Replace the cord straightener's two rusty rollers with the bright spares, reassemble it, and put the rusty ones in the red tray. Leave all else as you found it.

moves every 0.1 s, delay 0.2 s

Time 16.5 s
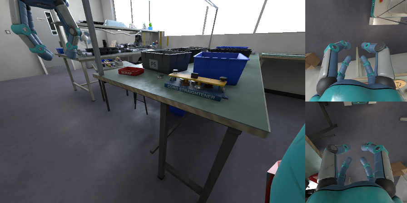C528 R453506312500600500401500514038t500474623i525500623m500525623r475500623e521450335 L408506275499600500599501489038t500526623i525500623m500474623r475500623e379462210 E460529

R502498500 L502498500 B538496449
R501500502 L501499503 B541494444
B543493442
B545491445
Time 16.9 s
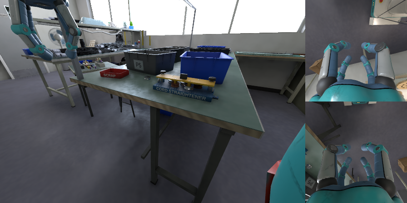C528 R453506312500600500401500514038t500474623i525500623m500525623r475500623e521450334 L408507275499600500599501489038t500526623i525500623m500474623r475500623e380462209 E460529

B544488449
B542487453
B539485460
B535483470
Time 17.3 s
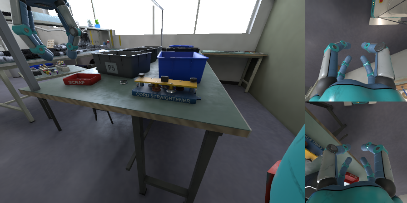C528 R453507312501600500401501514038t500474623i525500623m500525623r475500623e522450334 L409507275499600500599501489038t500526623i525500623m500474623r475500623e380462209 E460529

B529481479
B521480491
L502498497 B513479504
R501497497 L502497496 B507478515
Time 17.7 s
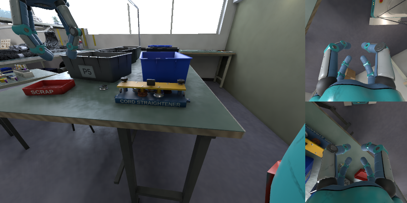C528 R453507312501600499401501514038t500474623i525500623m500525623r475500623e522450334 L409507275499600500599501489038t500526623i525500623m500474623r475500623e381462209 E460529

B504477510
B504478493
B505478476
R502499501 B507477465
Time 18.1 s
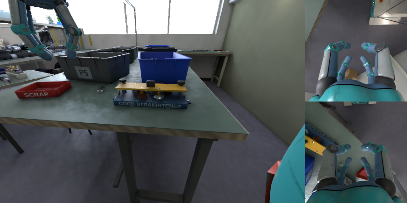C528 R453506312501600500401501514038t500474623i525500623m500525623r475500623e522450334 L409506275499600500599501489038t500526623i525500623m500474623r475500623e380462209 E460529

L500500501 B509476459
B511474458
R500499501 L500499501 B512472456
B513470451
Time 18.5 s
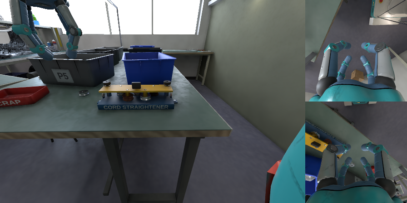C528 R453506312501600500401501514038t500474623i525500623m500525623r475500623e524450334 L409506275499600500599501489038t500526623i525500623m500474623r475500623e380462213 E460529

B514467447
B515465444
B514462443
R501499500 L501499500 B514460443
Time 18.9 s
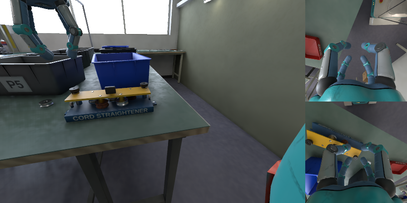C528 R453506312501600500401501514038t500474623i525500623m500525623r475500623e522450334 L409507275499600500599501489038t500526623i525500623m500474623r475500623e380462209 E460529

B513457447
B513454451
B511452456
B510449463
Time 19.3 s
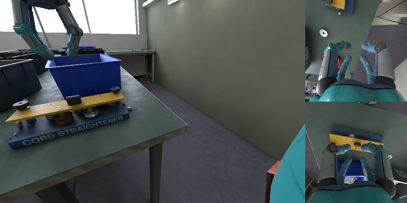C528 R453506312501600500401501514038t500474623i525500623m500525623r475500623e522450334 L409507275499600500599501489038t500526623i525500623m500474623r475500623e380462210 E460529

B508447472
B506445480
B503443491
L501498498 B500441501
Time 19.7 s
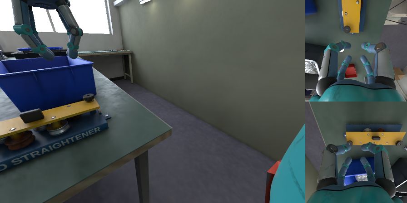C528 R453506312500600500401501514038t500474623i525500623m500525623r475500623e522450334 L409507275499600500599501489038t500526623i525500623m500474623r475500623e380462209 E460529

R500498498 B499440512
B502440510
B509441500
B515441512
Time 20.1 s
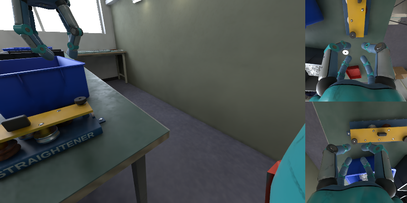C528 R453507312501600499401501514038t500474623i525500623m500525623r475500623e522450334 L409507275499600500599501489038t500526623i525500623m500474623r475500623e381462209 E460529

B510441518
L500498496
hold
hold
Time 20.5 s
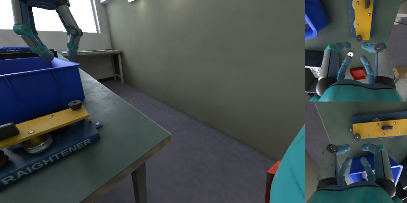C529 R453507313501600499401501514038t500474623i525500623m500525623r475500623e523449333 L409507275500600499599500489038t500526623i525500623m500474623r475500623e382462208 E460529

hold
hold
hold
hold
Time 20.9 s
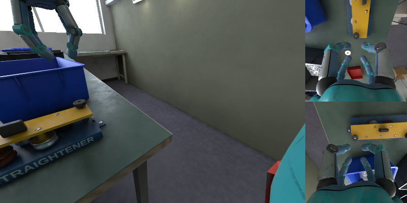C528 R453506312501600500401501514038t500474623i525500623m500525623r475500623e523450334 L409507275499600500599501489038t500526623i525500623m500474623r475500623e380462212 E460529

hold
hold
R501499501 B500500500 E501500
R500499499 L500498499 E513501
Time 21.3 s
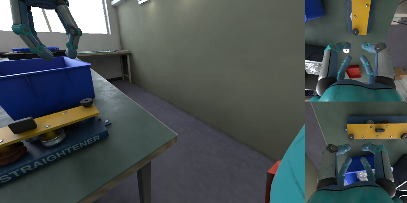C528 R453506312501600500401501514038t500474623i525500623m500525623r475500623e522450334 L409507275499600500599501489038t500526623i525500623m500474623r475500623e381462209 E460529

R496498496500499500500 L497499495500499500500 E539503
R499498498 L499499497500499500500 E572506
R503498500 L502498500 E605509
E628511
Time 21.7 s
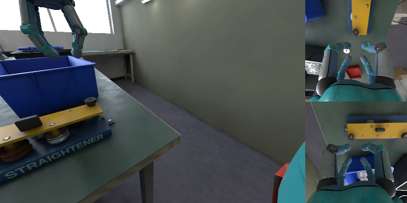C529 R457507314501600499402501518038t500474623i525500623m500525623r475500623e527450333 L411507279499600500599501485038t500526623i525500623m500474623r475500623e380462215 E463529

E639511
E635511
E617510
E587507
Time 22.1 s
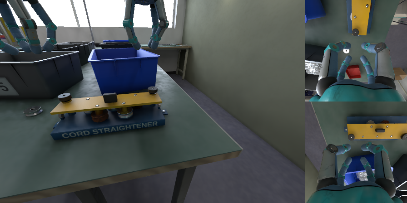C531 R496506325500600499417501556038t500474623i525500623m500525623r475500623e567449313 L439506311499600500584501446038t500526623i525500623m500474623r475500623e385461264 E486531

hold
hold
hold
hold
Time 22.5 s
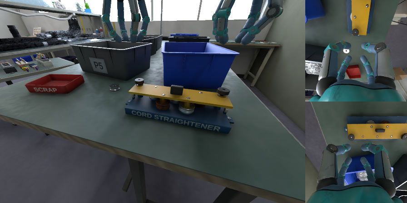C533 R543505315500600499454501589038t500474623i525500623m500525623r475500623e600448271 L487505330499600500548501412038t500526623i525500623m500474623r475500623e417460316 E515533

hold
hold
hold
R504491497500508500500t500496500i504500500m500505500r496500500
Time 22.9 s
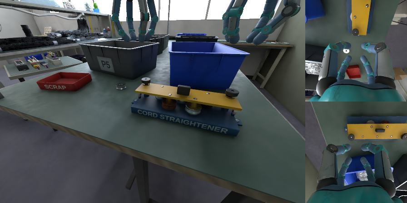C533 R545505314500600499457501590038t500474623i525500623m500525623r475500623e601448268 L490505330499600500546501411038t500526623i525500623m500474623r475500623e419460318 E517533

R512484494500516500500 L500498499
R525483488500519500500i504500500m500504500r496500500
R537487483500518500500
R545493480500518500500 L501499499
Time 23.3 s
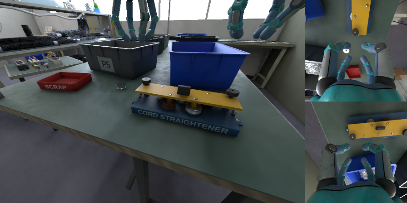C533 R548502313500600499467501595043t500471623i528500623m500528623r472500623e603446266 L490505330499600500546501411038t500526623i525500623m500474623r475500623e420460318 E517533

R548497479500518500500e534494467
R549498479500518500500
R550498478500519500500
R551499478499519500500
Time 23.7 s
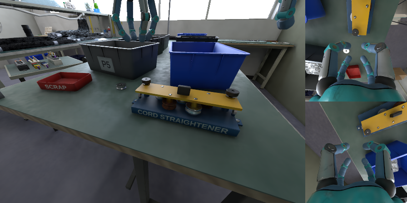C533 R566499305499600500494500600046t500470623i530500623m500530623r470500623e617444254 L490505330499600500546501411038t500526623i525500623m500474623r475500623e420460318 E517533

R549499479499518500500
R549499479500518500500
R549499479500518499500 L500498499
R550498478500518499500
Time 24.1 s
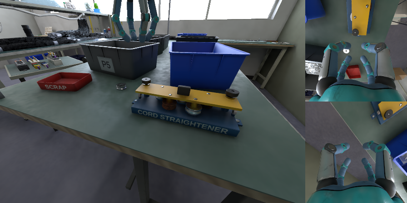C533 R587499296499600499521501598046t500470623i530500623m500530623r470500623e630444238 L490505330499600500546501411038t500526623i525500623m500474623r475500623e420460318 E517533

R549499479500518500500e511499463
R549499479500518500500
R550498479500518500500
R550498478500518500500
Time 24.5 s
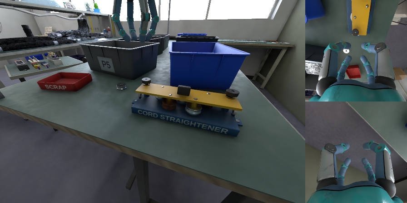C533 R608499288499600500547500588046t500470623i530500623m500530623r470500623e637444221 L490505330499600500546501411038t500526623i525500623m500474623r475500623e420460318 E517533

R549498479500518500500
R546498480500518499500
R540499482500518499500
R531499486500519500500
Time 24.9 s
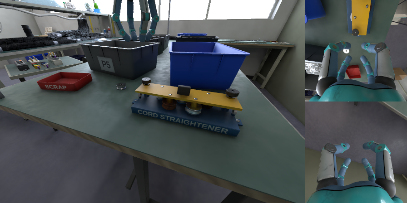C533 R630498279499600500569501572046t500470623i530500623m500530623r470500623e639445207 L490505330499600500546501411038t500526623i525500623m500474623r475500623e420460318 E517533

R522499490500517500500
R512499495500511500500
hold
hold
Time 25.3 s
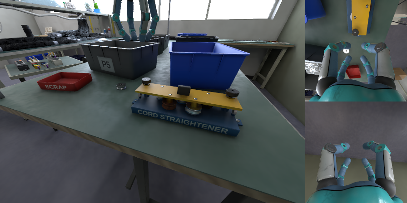C533 R644499273499600500585501552046t500470623i530500623m500530623r470500623e640446200 L490505330499600500546501411038t500526623i525500623m500474623r475500623e420460318 E517533

hold
R499498499
hold
R499498500
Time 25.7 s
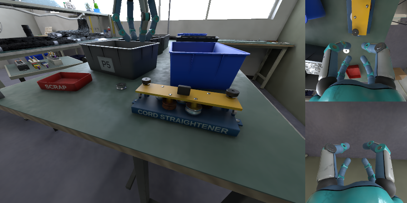C533 R645499273499600500587501549046t500470623i530500623m500530623r470500623e640446200 L490505330499600500546501411038t500526623i525500623m500474623r475500623e420460318 E517533

hold
hold
hold
B498500503
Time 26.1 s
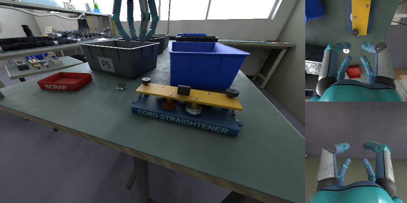C533 R645498273499600500587501549046t500470623i530500623m500530623r470500623e640446200 L490505330499600500546501411038t500526623i525500623m500474623r475500623e420460318 E517533

B491500511
B482500524
R498497497 B472500535
L498498497 B463501547
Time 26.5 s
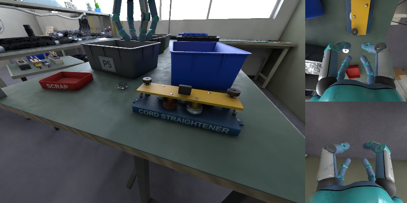C533 R645499273499600500587501549046t500470623i530500623m500530623r470500623e639446200 L490505330499600500546500411038t500526623i525500623m500474623r475500623e420460317 E517533

R499498499 B456501558
R499499500 B450501572
L499498500 B445502582
R500499500 L499499500 B442502592
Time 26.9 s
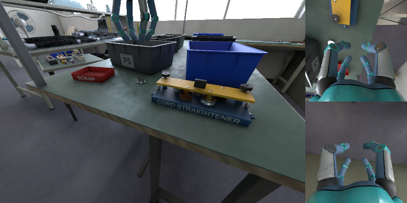C533 R644498273499600500587501549046t500470623i530500623m500530623r470500623e640446200 L490505330499600500546501411038t500526623i525500623m500474623r475500623e419460318 E517533

R500499500500499500500 B441503599
R499499501 B441503604
B443504603
R500499500 L500498500 B447506598
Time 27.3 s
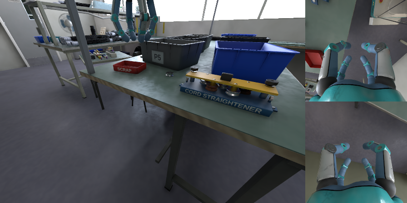C533 R644498273499600500587501549046t500470623i530500623m500530623r470500623e640446201 L490505330499600500546501411038t500526623i525500623m500474623r475500623e419460318 E517533

B453507591
B461509583
L501500501 B469510573
R501500500 B478511562
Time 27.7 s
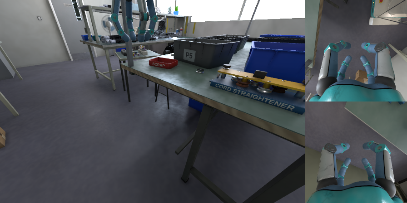C533 R644498274499600500587501550046t500470623i530500623m500530623r470500623e640446202 L490505331500600501546501411038t500526623i525500623m500474623r475500623e419460319 E517533

R502500499 B487512549
L501500501 B497513538
R500499501 B508514531
L501500502 B518514525
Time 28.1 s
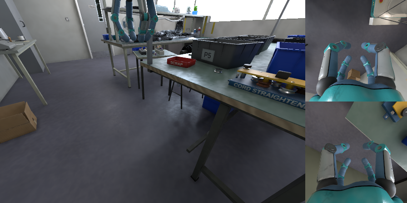C533 R644498273499600500587501549046t500470623i530500623m500530623r470500623e640446203 L490505330499600501546501411038t500526623i525500623m500474623r475500623e418460317 E517533

R500499501499501500500 B529514519
B539515523
R501500501500500500500 B547516534
B554516545
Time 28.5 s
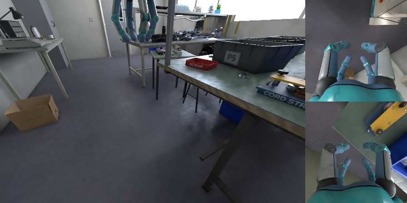C533 R644498273499600500587501549046t500470623i530500623m500530623r470500623e640446201 L490505330499600501546501411038t500526623i525500623m500474623r475500623e420460319 E517533

R499499501 B560517551
B564519555
L499500501 B565520558
B565521557
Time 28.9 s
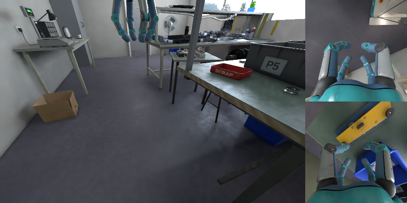C533 R644498273499600500587501549046t500470623i530500623m500530623r470500623e640446201 L490505330499600501546501411038t500526623i525500623m500474623r475500623e420460319 E517533

B563523552
B558524547
B552526539
B545527530
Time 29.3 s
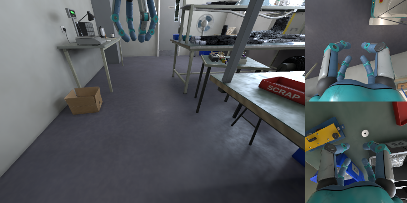C533 R644499273499600500587501549046t500470623i530500623m500530623r470500623e640446201 L490505330499600500546501411038t500526623i525500623m500474623r475500623e419460318 E517533

L500498499 B536528519
B526530508
R499497496 B515531496
B505532484
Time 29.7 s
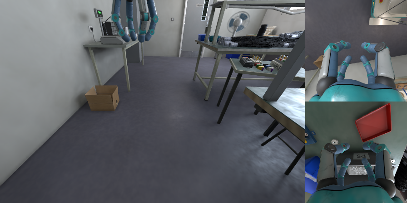C533 R644499273499600500587501549046t500470623i530500623m500530623r470500623e640446200 L490505330499600500546500411038t500526623i525500623m500474623r475500623e419460318 E517533

R500498496 L500498497 B505532477
R501498496 B513531481
L500501504500501500500 B524530477
B534529471
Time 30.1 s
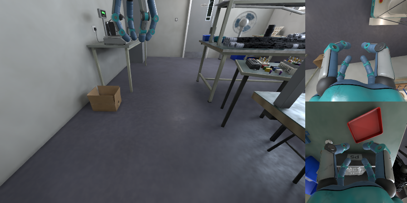C533 R645498273499600500587500549046t500470623i530500623m500530623r470500623e640446201 L490504330499600501546501411038t500526623i525500623m500474623r475500623e420460319 E517533

R501500500 B543528466
B550526461
R500499499500501500500 L500498499 B556524458
R500499499 B560522456
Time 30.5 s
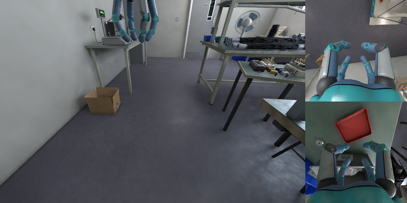C533 R644498273499600500587501549046t500470623i530500623m500530623r470500623e640446200 L490505331499600501545501411038t500526623i525500623m500474623r475500623e420460318 E517533

B563520455
L500499499 B564518455
B563516456
B560514457
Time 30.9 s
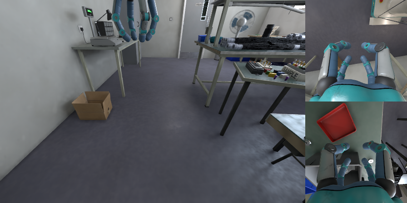C533 R644499272499600500588501548046t500470623i530500623m500530623r470500623e640446200 L490505330499600501545501411038t500526623i525500623m500474623r475500623e420460318 E517533

B554512459
R500498497 B548511461
L500498498 B540509462
R500498498 B531508464
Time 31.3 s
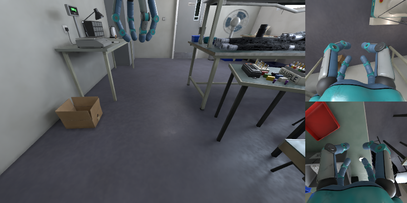C533 R644499272499600500588501548046t500470623i530500623m500530623r470500623e640446200 L490505330499600501545501411038t500526623i525500623m500474623r475500623e420460318 E517533

B520508467
B509507470
hold
hold
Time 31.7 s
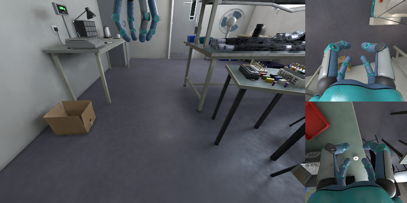C533 R644499272499600500587501548046t500470623i530500623m500530623r470500623e640446199 L491505330499600500545501411038t500526623i525500623m500474623r475500623e420460317 E517533

R499499501 L498499500
R499499502
hold
hold
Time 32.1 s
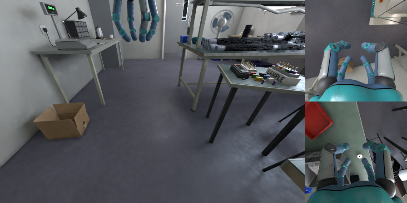C533 R645498272499600500588501548046t500470623i530500623m500530623r470500623e640446200 L491505330499600501545501411038t500526623i525500623m500474623r475500623e420460318 E517533

hold
hold
B500500500
E490498
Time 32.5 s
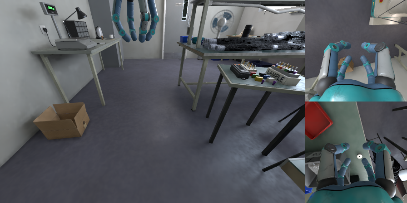C533 R645498273499600500588501548046t500470623i530500623m500530623r470500623e640446200 L490505331499600501545501411038t500526623i525500623m500474623r475500623e420460318 E517533

E467493
E435485
E402477
E375471
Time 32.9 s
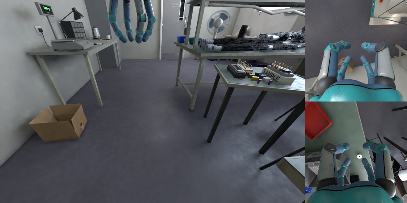C533 R644499276499600500587501550046t500470623i530500623m500530623r470500623e640446203 L488505330499600501547501412038t500526623i525500623m500474623r475500623e418460316 E516533

E358467
E353466
E360467
E378472
